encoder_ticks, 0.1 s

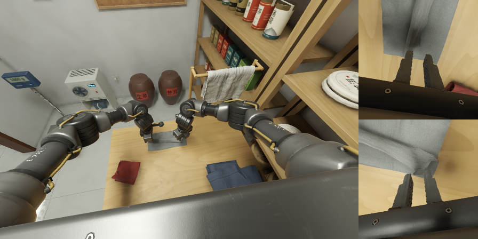R joints 58 10 -88 66 -67 -26 110, 511 -84 868, 4 6 -100, 48 -88 -4, 20. L joints 62 9 -94 60 -68 -21 48, 529 110 868, 1 0 -100, -100 -1 -1, 20. Torso joints 938. Base. Head -9 54. Camera 123 -11 1623, 58 -9 -81, -15 -99 0
2706,2167,1043,2803,1281,1750,3302,20,2749,2150,982,2733,1276,1814,2600,20,938,0,0,2048,1951,2667

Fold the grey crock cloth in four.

2719,2157,1015,2807,1283,1760,3211,20,2747,2157,983,2752,1276,1803,2610,20,938,0,0,2048,1950,2666
